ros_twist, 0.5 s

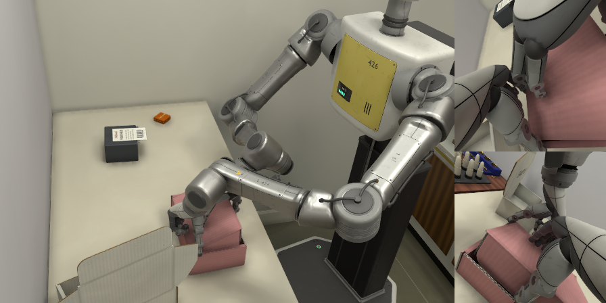R 587 54 103, 13 0 -99, 99 3 13, 94, tips 10 -3 133, 25 106 135, 6 107 135, -11 101 131. L 682 72 76, 3 21 -98, -17 97 20, 68, tips 9 9 133, 17 -104 136, 7 -47 80, -11 -44 71. Base. Camera 1072 908 1037, -41 -70 -58, -89 46 7

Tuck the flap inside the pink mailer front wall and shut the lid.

right_twist: {linear: {x: -0.006, y: 0.001, z: 0.001}, angular: {x: -0.01, y: 0.02, z: -0.01}}
right_gripper: {position: 0.103}
right_thumb: {thumb_x: -0.003, thumb_y: -0.018, thumb_z: -0.002}
right_index: {index_x: 0.000, index_y: 0.014, index_z: -0.002}
right_middle: {middle_x: 0.000, middle_y: 0.012, middle_z: -0.001}
right_ring: {ring_x: 0.000, ring_y: 0.019, ring_z: 0.001}
left_twist: {linear: {x: 0.000, y: 0.000, z: 0.000}, angular: {x: 0.00, y: 0.00, z: 0.00}}
left_gripper: {position: 0.065}
left_thumb: {thumb_x: 0.000, thumb_y: 0.000, thumb_z: 0.000}
left_index: {index_x: 0.000, index_y: 0.004, index_z: 0.001}
left_middle: {middle_x: 0.000, middle_y: 0.000, middle_z: 0.000}
left_ring: {ring_x: 0.000, ring_y: 0.000, ring_z: 0.000}
cmd_vel: {linear: {x: 0.000, y: 0.000}, angular: {z: 0.000}}
